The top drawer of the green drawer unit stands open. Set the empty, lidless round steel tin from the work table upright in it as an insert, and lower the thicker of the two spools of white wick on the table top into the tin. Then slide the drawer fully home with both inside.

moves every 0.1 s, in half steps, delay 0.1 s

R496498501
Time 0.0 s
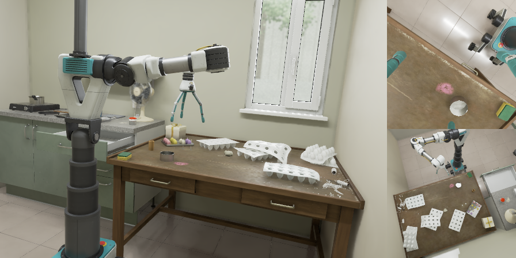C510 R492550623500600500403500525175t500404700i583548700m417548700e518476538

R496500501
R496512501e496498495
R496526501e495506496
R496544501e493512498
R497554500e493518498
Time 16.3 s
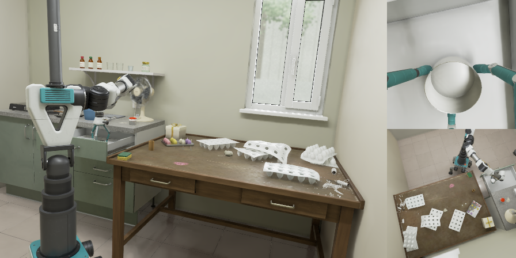C510 R335627757500600500413500451084t500454699i542525699m458525699e393511704

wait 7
Rt500505499i492496499m507496499
Rt500499500i500500501m500500501
Ri501500500m499500500
R499496498t500499500i501501500m499501500
Rt500498500i502501500m499501500
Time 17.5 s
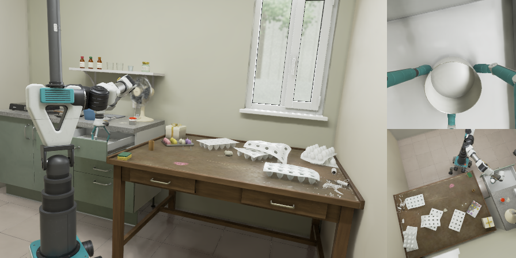C510 R335628757500600500413500451088t500452699i544526700m456526700e393511704

Rt500497500i502501500m498501500
Rt500493500i505503500m495503500
R500496497i503501500m497502500
Rt500496500m498501500
hold
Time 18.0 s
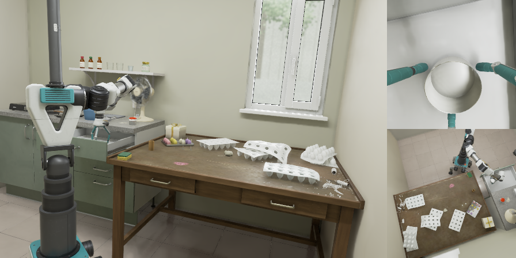C510 R335628757500600500413500451098t500445699i548528700m452528700e393511704

R500490497t500497500i502501500m497501500
R500480497
R500456497i502501500m498501500
R500428497
R500398497
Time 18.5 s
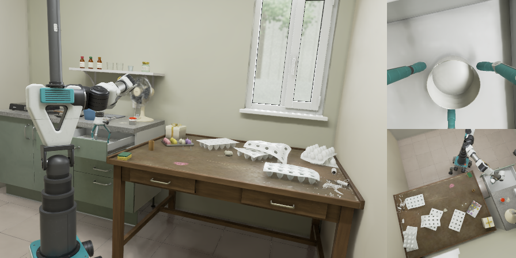C510 R335624757500600500413500451103t500442699i550529700m450529700e394510703

R500376497
R514370495498502501500t500506501i495497500m504497500e533456480
R538376491498506501500t500512501i491494500m509495500e549464478
R572400485499510498500t500512500i490494500m510494500e573472470
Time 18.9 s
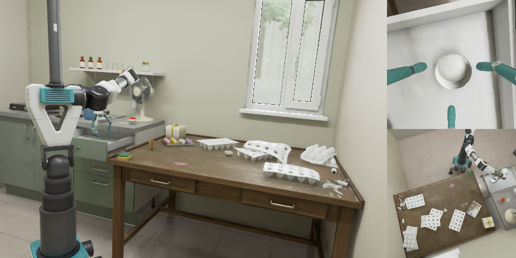C510 R335607757500600501413500451101t500444699i549528700m450529700e398501700

R603432479499516498500t500511500i490494500m510494500e592488465
R622460475499518498500t500512500i489494500m510494500e608508460
R633476474500520500500t500512500i489494500m511494500e614520455
R636480474500520500500t500506500i495498500m510495500e614530451
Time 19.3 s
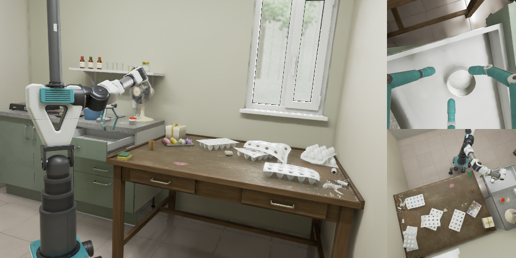C510 R353594754500600500409500459065t500462700i534519700m465520700e413497694

R638482473499520498500t500504500i495497500m505497500e610538446
R636482474499520498500t500504499i496498499m503498499e606554444
R636482474499520498500t500509498i490494498m507496498e602572442
R637482471499522498500t500500499i499500500m501500500e598598440
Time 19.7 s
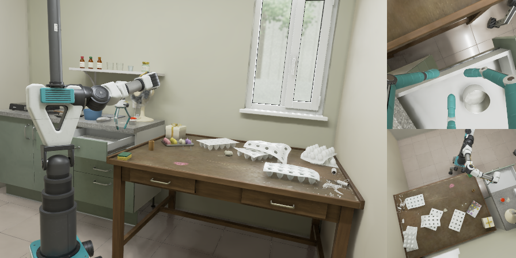C510 R377591751499600500405499470049t500470699i527516699m473516699e434503685

R637482471499522498500t500497501i502501501e586634444
R635482472499520498500m497502501e564678451
R633484474499520498500e535686460
R628486473498520497500e519648463
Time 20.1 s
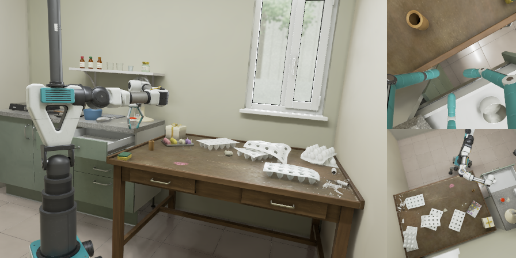C510 R399588747498600501402498482050t500468700i527516700m473516699e450526674

R622486472499520496500e518586461
R605486475499516496500e519540465
R578486480499512496500e516512475
R547490486e509502488
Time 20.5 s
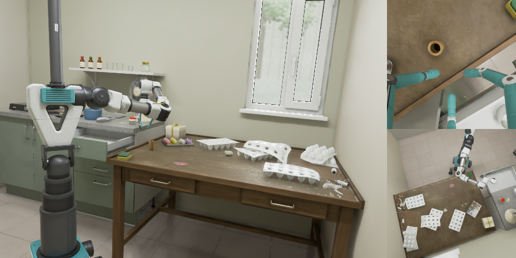C510 R419586743498600500400498492050t500468700i527516700m473516699e453547668

R522494493e505498494
hold
hold
R500496497
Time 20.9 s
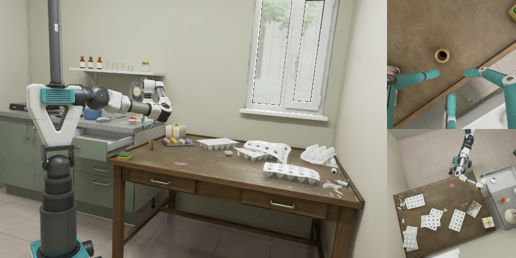C510 R423586742500600500400500494050t500468700i527516700m473516699e454548666

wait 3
R498496497
hold
hold
R499496498 B499499500
B497495499
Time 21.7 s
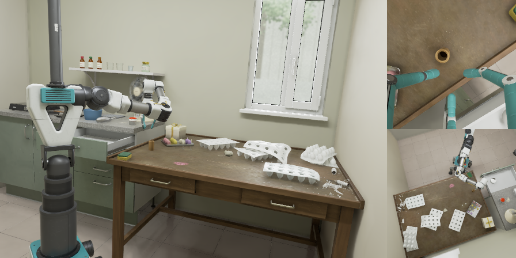C510 R423586742500600500400500494050t500468700i527516700m473516699e454547666

B493490497
B489485495
B486481494
B483476493
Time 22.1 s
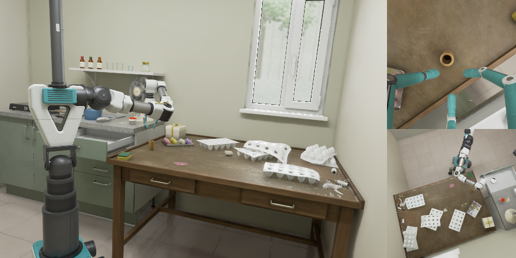C510 R427585742500600500400500495050t500468700i527516700m473516699e460547665

B479471491
B476467489
B473464488
B470460487
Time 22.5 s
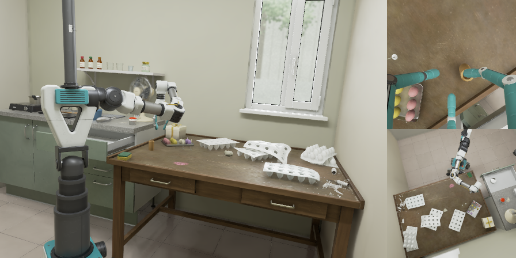C510 R448585740500600500400500498050t500468700i527516700m473516699e477547662

B467456486
B465453485
B463451484
B461448483
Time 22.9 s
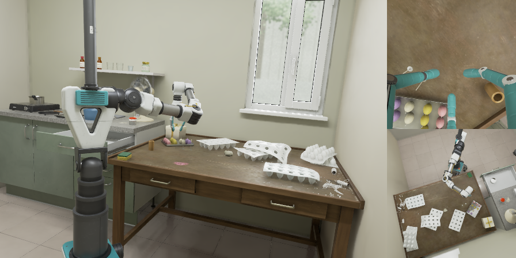C510 R479585735500600500400500502050t500468700i527516700m473516699e504547656

B459446483
B457444482
B457443481
B456441481
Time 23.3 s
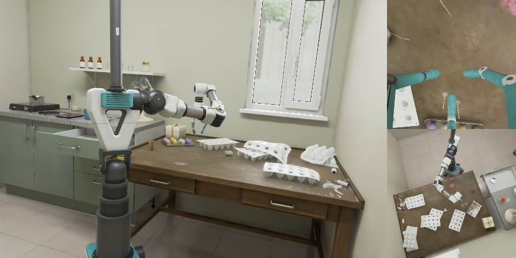C510 R511585728500600500400500506050t500468700i527516700m473516699e538547647

B456441481
B456441481
B456442481
B456442481
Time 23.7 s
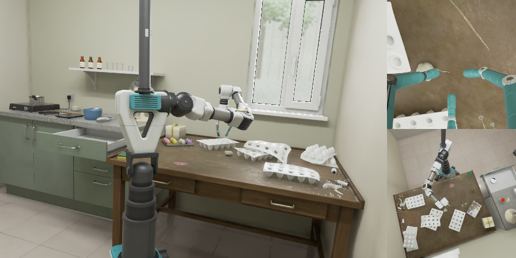C510 R558586717500600500401500513050t500468700i527516700m473516699e574547635

B457444482
B459445482
B460447483
B462449484
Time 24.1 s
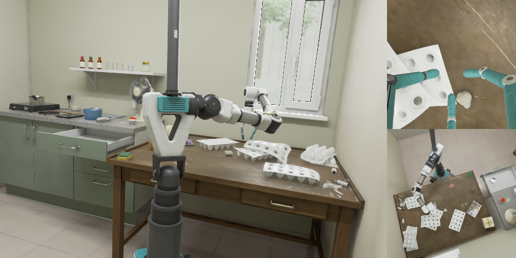C510 R596586704500600500402500518050t500468700i527516700m473516699e608547622

B464452484
B466454485
B468458486
B471462488
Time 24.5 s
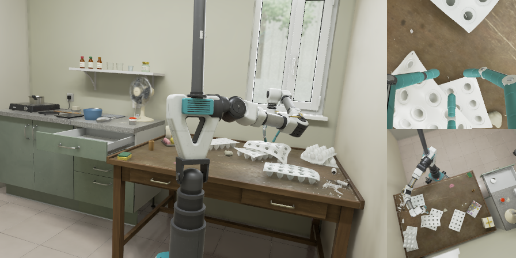C510 R625586693500600500403500523050t500468700i527516700m473516699e637547609

B475466489
B478469490
B481474491
B484479493
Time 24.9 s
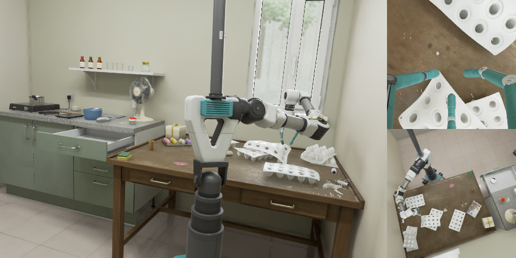C510 R652586681500600500404500526050t500468700i527516700m473516699e657547599

B488483495
B491488497
B495493498
hold
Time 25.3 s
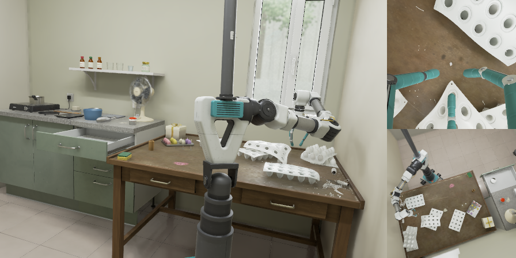C510 R664586676500600500404500528050t500468700i527516700m473516699e667547594

hold
hold
hold
hold
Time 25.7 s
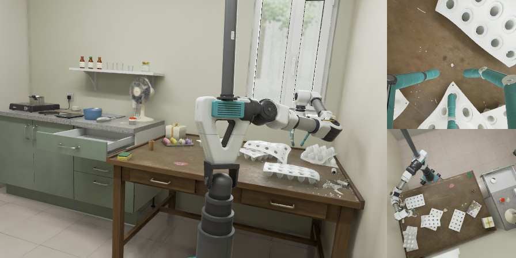C510 R664585676500600500404500528050t500468700i527516700m473516699e668547593

R512500496499502498500
R525504496499504496500e503488498
R551508494498506491500e505484494
R576514495496510488500
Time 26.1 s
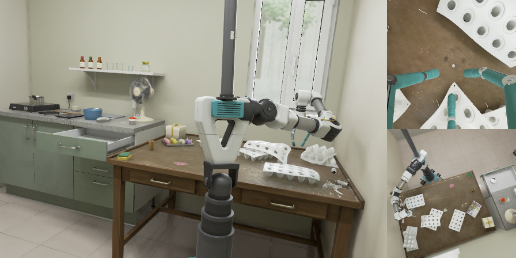C510 R666586676501600499404501529050t500468700i527516700m473516699e668547593

R602518492496512485500
R617522491495516481500
R624528488497516480500
R626532487496516478500
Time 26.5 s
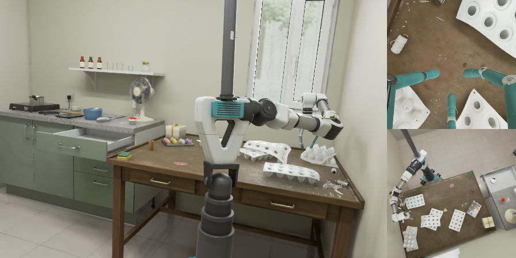C510 R682589675508600497407509535050t500468700i527516700m473516699e669545592

R625542485497512482500
R617554481498510484500
R601562478499508488500
R583564477
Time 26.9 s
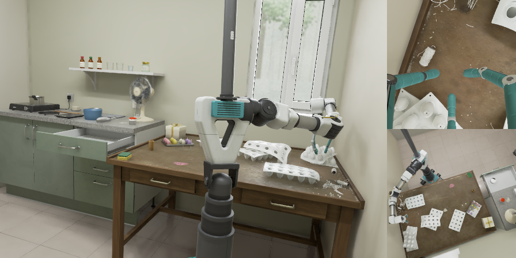C510 R704596673517598493411519542050t500468700i527516700m473516699e669544592

R560554479501502494500
R538538484
R517520489500500497500
hold
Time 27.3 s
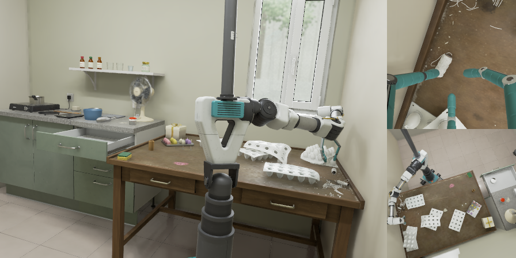C510 R716606670520598493413522544050t500468700i527516700m473516699e669546591

hold
hold
hold
R501504494
R507512492
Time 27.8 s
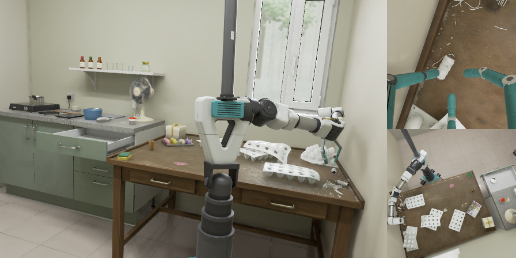C510 R717608670521597492413522544050t500468700i527516700m473516699e669546591

R514528489
R520540487
R519548485502500499500
R516548488
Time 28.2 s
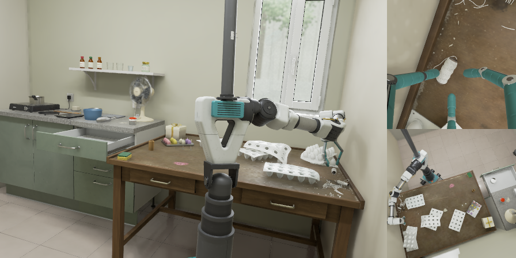C510 R720613669521597492413522544050t500468700i527516700m473516699e669547591

R510540490
R506528491
R501516492
hold
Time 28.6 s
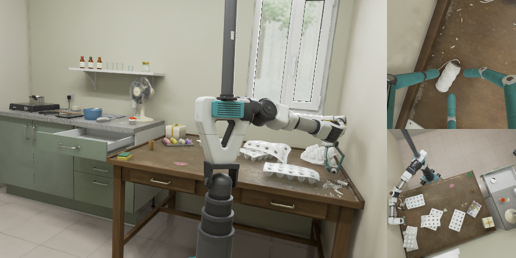C510 R722620668521597493413522544050t500468700i527516700m473516699e669548590

hold
Rt500503500i497498500m502498500
Rt500506500i495497500m504497500
hold
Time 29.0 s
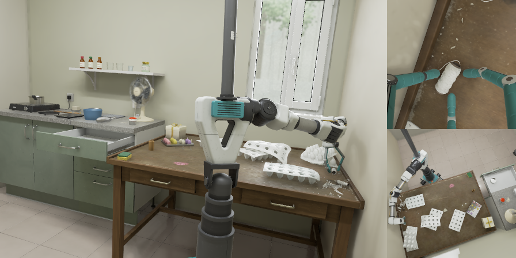C510 R723621668522597493413522544047t500470700i525515700m474515699e668549590

Rt500506500i495497500m504498500
Rt500506500i495497500m504498500
Rt500501500i495497500m504498500
Ri495497500m504498500
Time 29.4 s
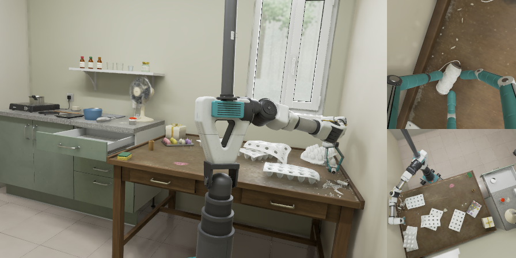C510 R723621667522597493413523544035t500476700i520512700m479512700e668549590

Ri494496499m505497500
R498496497i494496499m505497500
Ri494496499m505497500
Ri494496499m505497499
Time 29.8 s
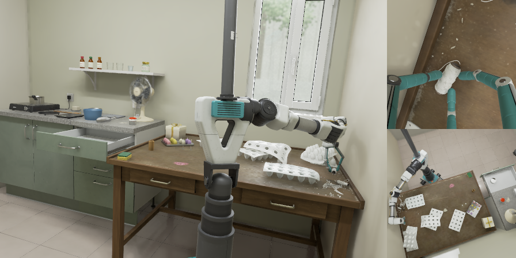C510 R723621668522597493413522544031t500474700i517510700m483510700e668549590

Ri494496499m505497499
Rm505497500
Ri494496499
Ri494495499m500500499
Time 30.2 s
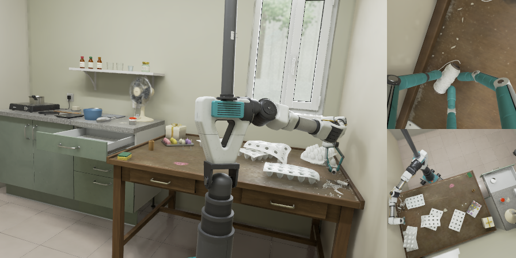C510 R723620668522597493413522544027t500473700i515510701m488507700e668549590

Rm499500499
Ri493495498
Ri493495498
hold
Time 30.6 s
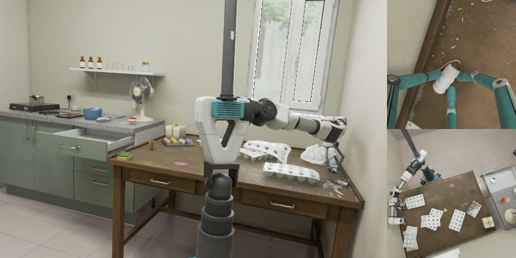C510 R723620668522597493413522544026t500473700i514510701m487507699e668549590

hold
Ri494494498
Ri494494499
Rt500503499
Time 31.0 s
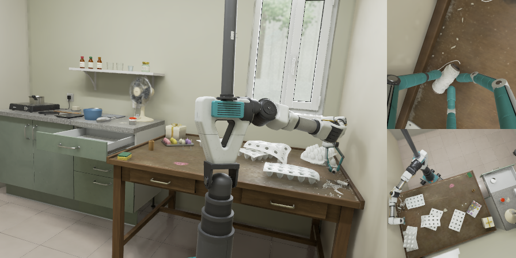C510 R723620668522597493413522544026t500473700i512509701m487507699e668549590

Ri493494498
Rt500503499i492493498
Rt500502499
Ri493493498
